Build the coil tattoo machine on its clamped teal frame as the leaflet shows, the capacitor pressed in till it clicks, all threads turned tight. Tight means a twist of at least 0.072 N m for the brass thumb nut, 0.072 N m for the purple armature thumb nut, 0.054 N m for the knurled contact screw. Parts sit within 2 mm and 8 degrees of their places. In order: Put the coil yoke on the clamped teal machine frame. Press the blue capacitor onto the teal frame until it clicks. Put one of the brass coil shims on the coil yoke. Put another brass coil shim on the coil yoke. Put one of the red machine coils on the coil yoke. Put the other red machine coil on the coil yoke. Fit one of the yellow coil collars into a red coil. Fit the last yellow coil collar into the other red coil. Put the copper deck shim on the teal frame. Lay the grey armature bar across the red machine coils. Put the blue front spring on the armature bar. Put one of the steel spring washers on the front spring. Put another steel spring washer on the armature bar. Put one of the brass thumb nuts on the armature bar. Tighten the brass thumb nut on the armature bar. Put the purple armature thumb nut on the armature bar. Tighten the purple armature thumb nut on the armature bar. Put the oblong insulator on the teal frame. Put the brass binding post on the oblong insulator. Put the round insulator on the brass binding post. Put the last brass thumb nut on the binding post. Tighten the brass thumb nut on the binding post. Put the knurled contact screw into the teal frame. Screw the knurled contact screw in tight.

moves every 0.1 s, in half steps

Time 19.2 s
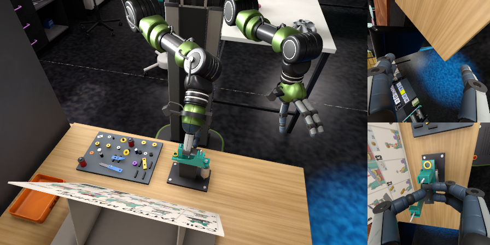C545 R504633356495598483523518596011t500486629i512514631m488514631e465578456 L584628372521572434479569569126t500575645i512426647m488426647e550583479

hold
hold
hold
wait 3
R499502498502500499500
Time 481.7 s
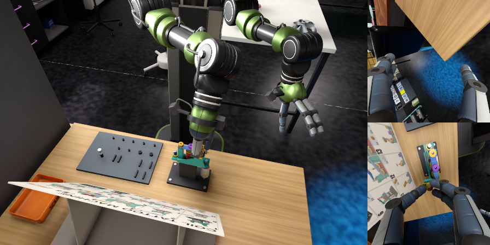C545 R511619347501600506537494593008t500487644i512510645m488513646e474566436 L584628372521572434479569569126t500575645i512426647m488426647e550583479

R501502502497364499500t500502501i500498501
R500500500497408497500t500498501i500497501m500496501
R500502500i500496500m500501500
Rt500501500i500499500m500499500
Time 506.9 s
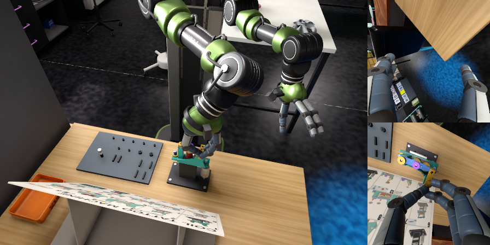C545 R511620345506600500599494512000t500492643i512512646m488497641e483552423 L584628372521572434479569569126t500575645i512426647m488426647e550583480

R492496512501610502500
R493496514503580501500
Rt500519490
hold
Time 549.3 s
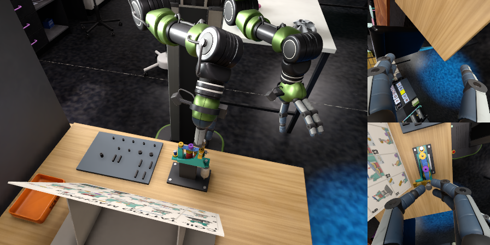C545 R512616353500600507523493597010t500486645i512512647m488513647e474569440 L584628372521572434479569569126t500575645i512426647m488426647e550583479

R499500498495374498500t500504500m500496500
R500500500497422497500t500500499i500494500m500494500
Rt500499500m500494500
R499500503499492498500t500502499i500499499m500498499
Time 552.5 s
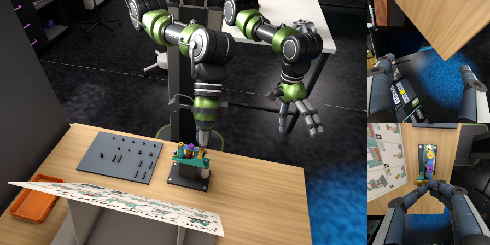C545 R512616352502600506521494598000t500490645i512505645m488508647e471570442 L584628372521572434479569569126t500575645i512426647m488426647e550583479

R493500505498650501500t500507498i500498500m500495498
R496500506499654503500t500508496i500498499m500494497
R496500506499654503500i500497498
R496500506501654502500
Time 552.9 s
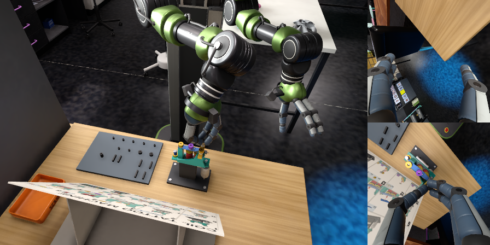C545 R512616353506600502589494546000t500490645i512505645m488508646e478564435 L584628372521572434479569569126t500575645i512426647m488426647e550583479

R496498506501626502500t500507497i500498499m500495498
R497498503501578502500t500501499i500503501m500500499
R497496503t500496501i500508502m500505500
R499494503t500494501i500509502m500506500
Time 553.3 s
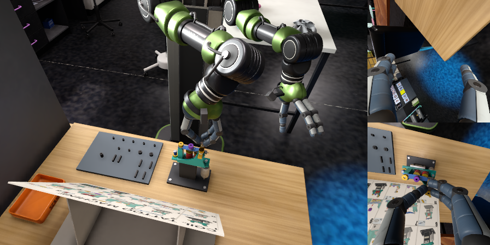C545 R511616353505600499600495503004t500489645i512508645m488511646e481557428 L584628372521572434479569569126t500575645i512426647m488426647e550583479

R499494503502476499500t500493501i500510502m500506501
R500496500502428499500t500496500i500507501
R500498500500384500500i500503500
R500498500500358500500i500500499
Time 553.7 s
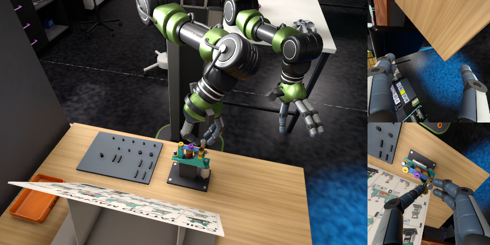C545 R512616352505600503590494543015t500484645i512516647m488515647e480561431 L584628372521572434479569569126t500575645i512426647m488426647e550583479

R498498501498350501500i500499500
R498498501498348501500
R500500500498348501500t500504501i500496501m500494500
R502500499497346499500i500495500
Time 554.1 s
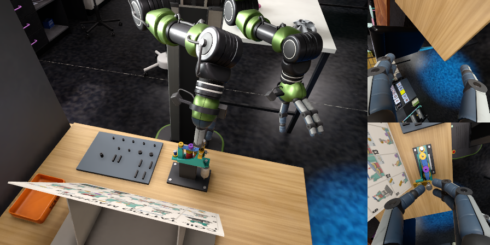C545 R512616353500600507523494597012t500485646i512514647m488513647e474569440 L584628372521572434479569569126t500575645i512426647m488426647e550583479

R502502499497374499500t500504501i500495500m500494500
R500502500497422497500t500506500i500494500m500494500
Rt500501500i500495500m500494500
Rt500500499i500494499m500499499
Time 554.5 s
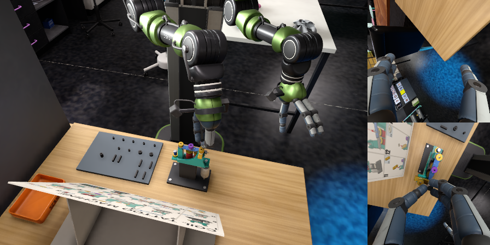C545 R512616352499600505479495598004t500488646i512508647m488509648e469571442 L584628372521572434479569569126t500575645i512426647m488426647e550583479

Rt500504498i500498499m500496498
Rt500508497i500497498m500494497
Rt500509497i500497498
hold
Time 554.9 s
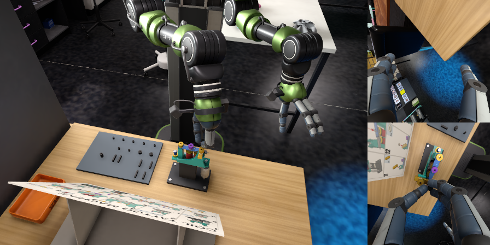C545 R512616352499600505478495598001t500490645i512506646m488509647e469572443 L584628372521572434479569569126t500575645i512426647m488426647e550583479

hold
hold
R497498503500508500500
R495498504500548500500
R495498504500596500500
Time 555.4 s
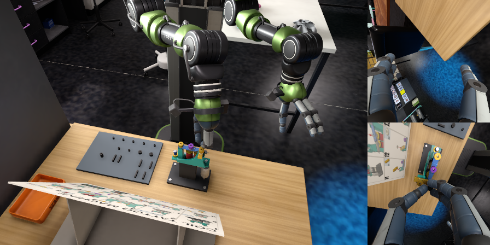C545 R512616352500600505492495600000t500490645i512506646m488509647e470571442 L584628372521572434479569569126t500575645i512426647m488426647e550583479

R495500504500632500500t500508497m500493497
R495500504498648501500t500509496i500497499m500492497
R496498506498652501500t500510496
R496498506498654501500
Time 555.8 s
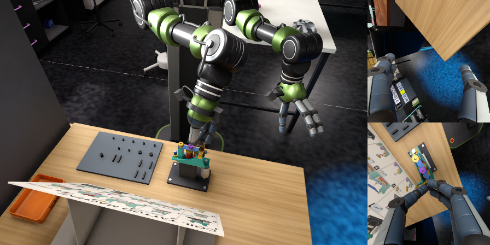C545 R512617352504600504560494580000t500490645i512505645m488509647e475567438 L584628372521572434479569569126t500575645i512426647m488426647e550583479

R496498506501654502500
R496498506501646502500t500507497m500494497
R498498505501604502500t500502499i500499499m500498499
R498496505501556502500t500499500i500501500m500501500
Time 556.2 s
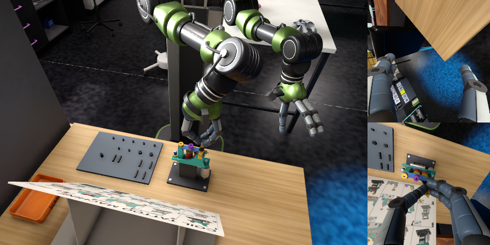C545 R511617353506600499600494507000t500490645i512505645m488509647e481559429 L584628372521572434479569569126t500575645i512426647m488426647e550583479

Rt500497500i500502500m500502500
R499494503501496502500t500496500i500504500m500503500
R498494501500452500500t500496500i500505500m500504500
R500496500500404500500t500496500i500508501m500506499
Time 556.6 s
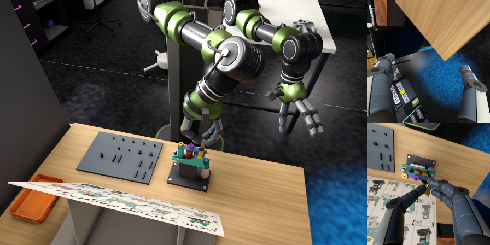C545 R512616353505600500599495516008t500486645i512509645m488513647e481558429 L584628372521572434479569569126t500575645i512426647m488426647e550583479

R500498500500368500500i500508501m500504499
R500498500500354500500i500505501m500502500
R500498500498348501500
R498498501498348501500t500504500i500497500m500496500
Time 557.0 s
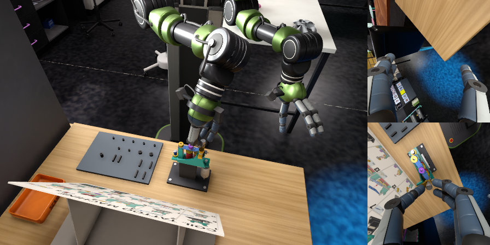C545 R512616353503600506554494584015t500484645i512515646m488516647e476566437 L584628372521572434479569569126t500575645i512426647m488426647e550583479

R500500500498346501500t500505500i500496500m500495500
R500500500497356499500m500495500
R499502498495398498500t500499500i500496500m500495500
R500500500497446497500t500499500i500496501m500495500
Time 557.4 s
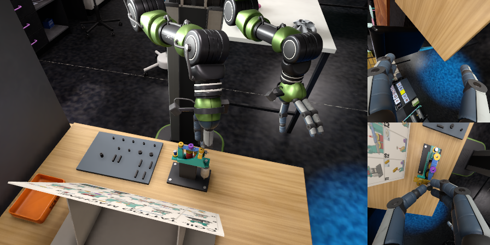C545 R512616352498600505483495598007t500487646i512511646m488510647e470571442 L584628372521572434479569569126t500575645i512426647m488426647e550583479

Ri500496501m500499500
R499500503499504498500i500495500
R497500503500548500500t500502499i500499499m500497499
R494500502500596500500t500505498i500497498m500495498
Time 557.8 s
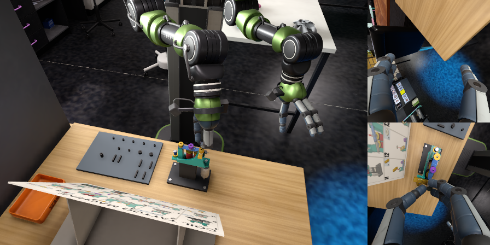C545 R512616352499600505485495599005t500487645i512507647m488510647e470572443 L584628372521572434479569569126t500575645i512426647m488426647e550583479

R494498502500632500500t500508497i500496497m500492497
R494498502498648501500t500506498i500497499m500494498
R495498504498652501500t500506498i500497499m500493498
R495498504498654501500m500492497
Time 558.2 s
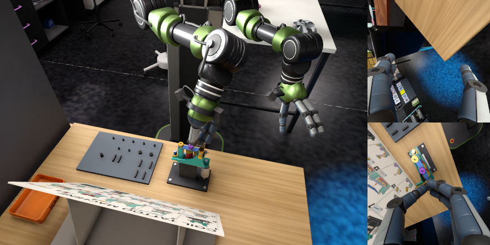C545 R512617353504600505560494579001t500489645i512505645m488509647e475567438 L584628372521572434479569569126t500575645i512426647m488426647e550583479

R495498504498654501500t500507497
R495498504499644503500t500505498m500494497
R495496504499602503500t500501500i500499500m500498500
R497496503501554502500t500499500i500501500m500501500
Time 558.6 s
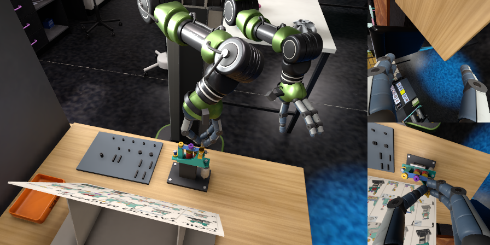C545 R511616353505600499600495506001t500489645i512505645m488510647e481558429 L584628372521572434479569569126t500575645i512426647m488426647e550583479

R497496503t500497500i500502500m500502500
R498494501502496499500t500496500i500504500m500503499
R498494501500452500500t500496500i500504500m500503499
R499496498499404498500t500499500i500504500
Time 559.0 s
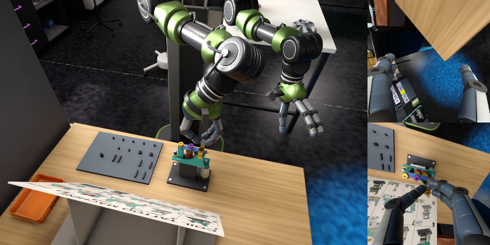C545 R511616353505600501599495516008t500485645i512508645m488513647e481558428 L584628372521572434479569569126t500575645i512426647m488426647e550583479

R500498500500368500500i500503500
R500498500500352500500i500503500m500502500
R500498500498348501500t500499501i500504501
R500498500498348501500t500502501i500499502m500496500
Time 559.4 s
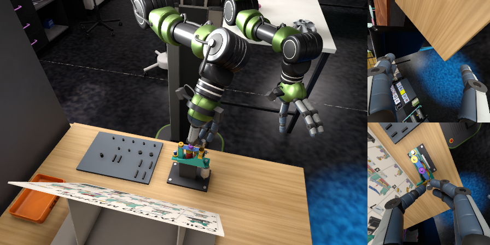C545 R512616353503600506554494584011t500485645i512511645m488514646e476566437 L584628372521572434479569569126t500575645i512426647m488426647e550583479

R500500500497348499500t500503501
R502502499497356499500t500504500m500495500
R500502500495396498500t500501500i500495500m500495500
Rt500499500i500494500m500495500
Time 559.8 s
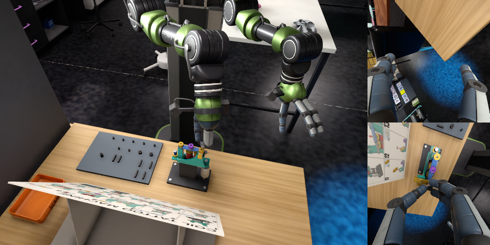C545 R512616352498600505482495598004t500488646i512508647m488510647e470571442 L584628372521572434479569569126t500575645i512426647m488426647e550583479

R499500503t500503499i500498499m500498499
R499500503499506498500t500507497i500497498m500497498
R496500502502550499500t500510496i500496497m500495497
R496500502502596499500t500506497i500498498m500497498
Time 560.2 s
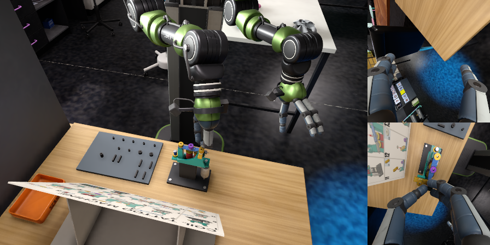C545 R512616352500600505493495600000t500490645i512505645m488509646e470572443 L584628372521572434479569569126t500575645i512426647m488426647e550583479

R495500504500630500500t500505498
R495500504498646501500t500505498i500498499m500496498
R496498506498652501500t500506498
R496498506498654501500t500507497i500497499m500495498
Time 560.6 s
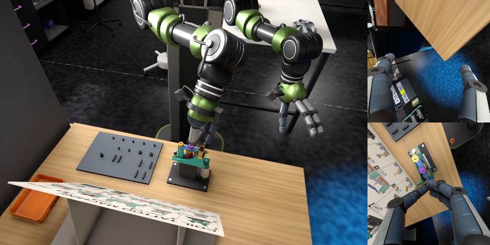C545 R512617353505600504568494573000t500490644i512505645m488509646e475567438 L584628372521572434479569569126t500575645i512426647m488426647e550583479

R496498506501654502500
R496498506501646502500t500505498i500498499m500496499
R498498505501604502500t500501500i500499500m500499500
R497498503501556502500t500499500i500501500m500501500
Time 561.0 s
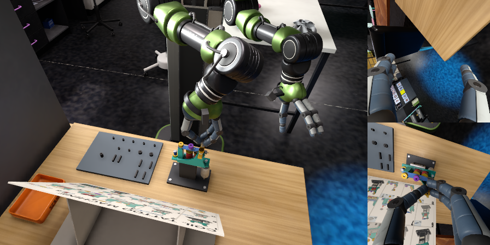C545 R512616353506600499600495507000t500490645i512505645m488509646e481559429 L584628372521572434479569569126t500575645i512426647m488426647e550583479

R497496503t500497500i500503500m500502500
R496494502500496500500t500496500i500504500m500504500
R498494501500452500500i500504500
R500496500500404500500t500499500
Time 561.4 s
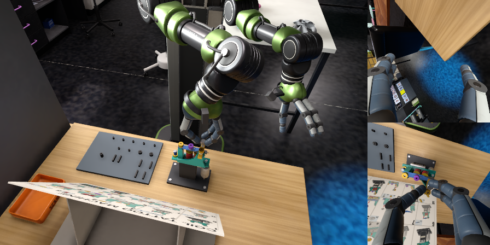C545 R511616353505600500599495516007t500486645i512508645m488513646e481558429 L584628372521572434479569569126t500575645i512426647m488426647e550583479

R500498500501368502500i500502500
R500498500501354502500i500502501
R500498500498348501500t500499500i500504501m500501500
R500498500498348501500t500502501i500500502m500497501
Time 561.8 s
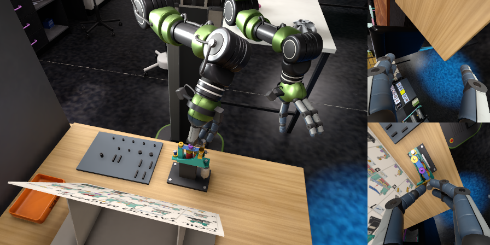C545 R512616353503600505554494584009t500486645i512511645m488513646e476566437 L584628372521572434479569569126t500575645i512426647m488426647e550583479

R500500500497346499500t500503501i500498501
R500502500497356499500m500496501
R500502500497398499500t500499500i500495500m500494500
R501502502497446499500i500495500m500497500
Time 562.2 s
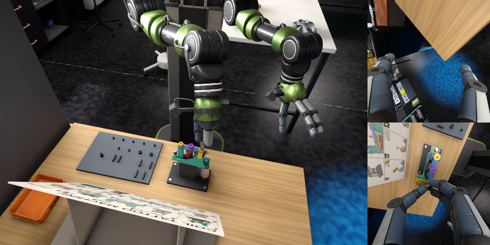C545 R512616352498600505483495598004t500487646i512508647m488510647e470571442 L584628372521572434479569569126t500575645i512426647m488426647e550583479

Rt500502499i500500499m500498499
Rt500506499i500499499m500496498
Rt500509497i500497498m500494497
Rt500506498i500497499m500495498
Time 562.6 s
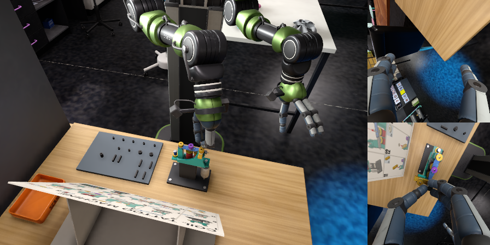C545 R512616352498600505478495597001t500489645i512506646m488509647e469572443 L584628372521572434479569569126t500575645i512426647m488426647e550583479

Rm500494498
Rt500505498
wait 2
R497500503499526498500
R495500504499572498500
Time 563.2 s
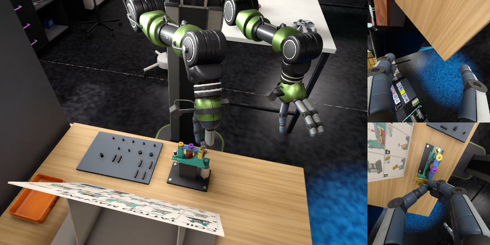C545 R512617352499600505481495598001t500489645i512505645m488509647e469572443 L584628372521572434479569569126t500575645i512426647m488426647e550583479

R495500504500616500500
R495498504500642500500t500507497i500498499m500493497
R495500504500652500500t500508497
R495498504498654501500t500509497i500498499
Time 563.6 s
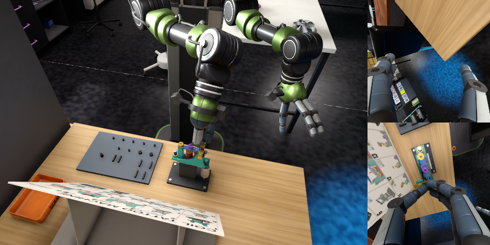C545 R512617353504600505551494586000t500489645i512505645m488508647e475568439 L584628372521572434479569569126t500575645i512426647m488426647e550583479

R495498504499654503500
R496498506501654502500m500493497
R496498506501626502500t500504499i500499500m500496499
R498498505501578502500t500499500i500499500m500501500
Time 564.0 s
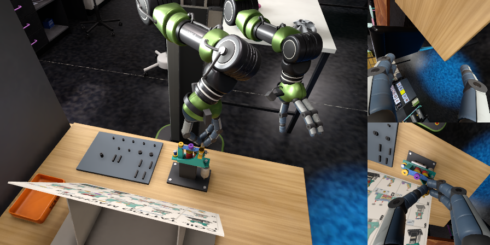C545 R511617353506600501597494525000t500490645i512505645m488508646e480559430 L584628372521572434479569569126t500575645i512426647m488426647e550583479

R497496503t500498500i500501500m500502500
R499496503t500496500i500503500m500503500
R498494501500476500500t500496500i500505500m500504500
R500494500500428500500t500496500i500505500m500504500
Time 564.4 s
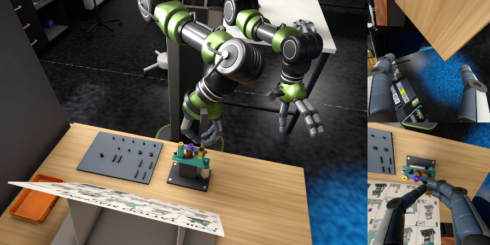C545 R511616353505600500600495505005t500487645i512506645m488511647e481558428 L584628372521572434479569569126t500575645i512426647m488426647e550583479

R500498500500384500500t500498500i500505501
R500500500501358502500
R498498501498350501500i500504501m500502500
R498498501498348501500
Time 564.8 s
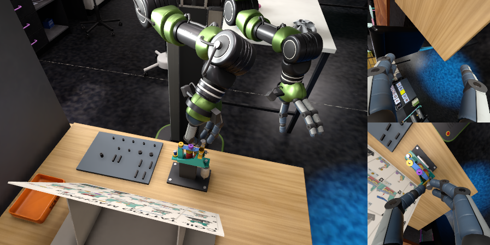C545 R512616353504600505571494570011t500485645i512511646m488514647e477565436 L584628372521572434479569569126t500575645i512426647m488426647e550583479

R500498500498348501500t500504500i500497501m500495500
R500500500497348499500i500497501m500495500
R502500499497374499500t500505500i500496500m500495500
R500502500497422497500t500499500i500495500m500495500
